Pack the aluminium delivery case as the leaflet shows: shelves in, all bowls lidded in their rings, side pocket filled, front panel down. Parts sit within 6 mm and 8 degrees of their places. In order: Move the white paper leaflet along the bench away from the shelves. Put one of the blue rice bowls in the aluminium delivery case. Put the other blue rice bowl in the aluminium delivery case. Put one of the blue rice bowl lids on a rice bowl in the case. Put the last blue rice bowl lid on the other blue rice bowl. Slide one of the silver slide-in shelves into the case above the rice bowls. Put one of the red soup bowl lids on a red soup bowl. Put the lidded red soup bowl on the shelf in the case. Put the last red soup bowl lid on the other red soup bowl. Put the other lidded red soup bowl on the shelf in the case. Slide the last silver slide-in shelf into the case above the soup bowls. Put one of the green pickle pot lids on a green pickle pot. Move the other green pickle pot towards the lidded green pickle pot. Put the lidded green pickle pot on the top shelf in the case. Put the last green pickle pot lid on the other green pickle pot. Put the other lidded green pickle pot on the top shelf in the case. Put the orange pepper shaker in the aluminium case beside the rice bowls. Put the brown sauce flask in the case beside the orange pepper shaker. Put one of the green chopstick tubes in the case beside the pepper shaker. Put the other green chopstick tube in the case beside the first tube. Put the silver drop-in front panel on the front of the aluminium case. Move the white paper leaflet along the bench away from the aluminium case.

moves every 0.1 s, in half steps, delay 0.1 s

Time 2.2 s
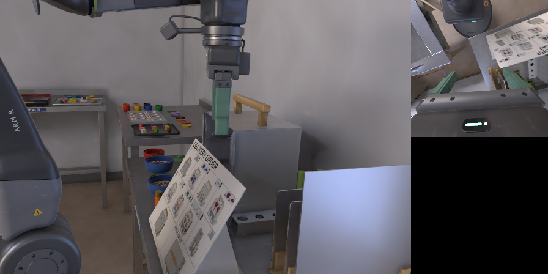C514 R505530401500600500499500600110e417472371

hold
R500496500
R500484500e500484500
R500468500e500466500
R500456500e500456500
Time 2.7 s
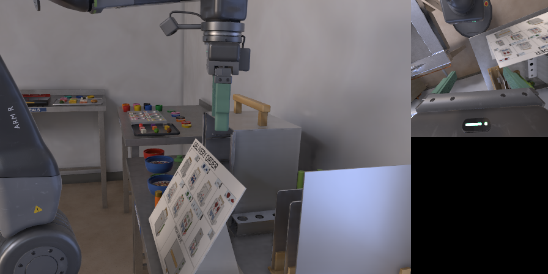C514 R505527401500600500499500600110e417471371

R500448500e500456500
R500448500e500458500
R500456500e500460500
R501462498e500460500
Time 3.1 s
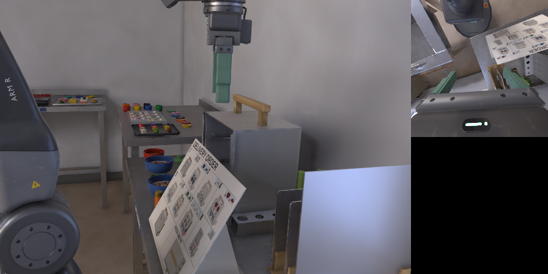C514 R505516401500600500499500600110e417461371

R501460498e500460500
R500460500e500460500
R500462500e500460500
R500464500e500460500
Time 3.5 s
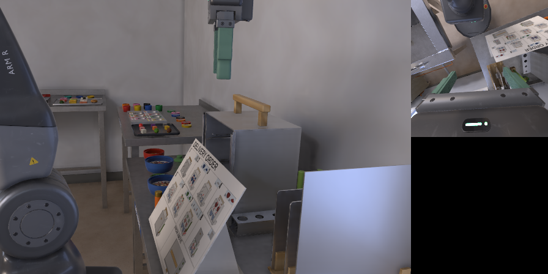C514 R505508401500600500499500600110e418453371

R500470500e500460500
R500482500e500470500
hold
hold
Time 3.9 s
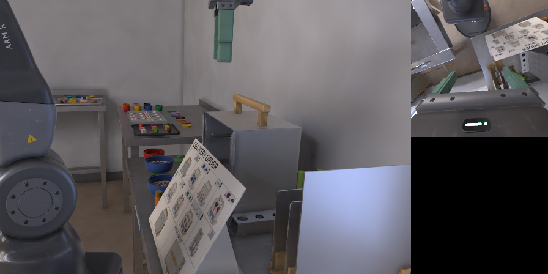C514 R505503401500600500499500600110e418445371

hold
hold
hold
B500503501
B499509503
